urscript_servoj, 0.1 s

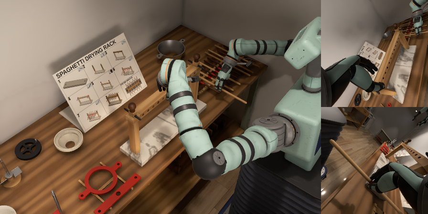R joints 52 53 -40 111 113 -77 -10, 440 -92 111, 1 10 -99, 4 99 10, 5, tips 13 33 104, 18 51 107, 4 51 107. L joints 79 104 -39 109 140 -89 31, 440 331 386, 0 0 -100, -87 50 0, 35, tips 12 -16 105, 18 -63 105, 4 -63 105. Torso joints 223. Base. Camera -125 1042 1250, 44 -54 -72, -77 -64 1
servoj([0.9136, 0.9164, -0.7016, 1.9416, 1.9674, -1.3525, -0.1824]) # right
rq_move(238) # right
set_thumb([0.013, 0.033, 0.104]) # right
set_index([0.018, 0.051, 0.107]) # right
set_middle([0.004, 0.051, 0.107]) # right
servoj([1.3849, 1.8111, -0.6750, 1.9031, 2.4489, -1.5621, 0.5430]) # left
rq_move(146) # left
set_thumb([0.012, -0.016, 0.105]) # left
set_index([0.018, -0.063, 0.105]) # left
set_middle([0.004, -0.063, 0.105]) # left
set_torso([0.223])
set_base([0.000, 0.000, 0.0000])

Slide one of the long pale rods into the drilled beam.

servoj([0.9380, 0.9348, -0.7290, 2.1159, 1.9063, -1.3238, -0.0032]) # right
rq_move(255) # right
set_thumb([0.013, 0.041, 0.102]) # right
set_index([0.018, 0.048, 0.106]) # right
set_middle([0.004, 0.048, 0.106]) # right
servoj([1.3849, 1.8112, -0.6750, 1.9033, 2.4481, -1.5618, 0.5430]) # left
set_thumb([0.012, -0.015, 0.104]) # left
set_index([0.018, -0.063, 0.106]) # left
set_middle([0.003, -0.063, 0.106]) # left
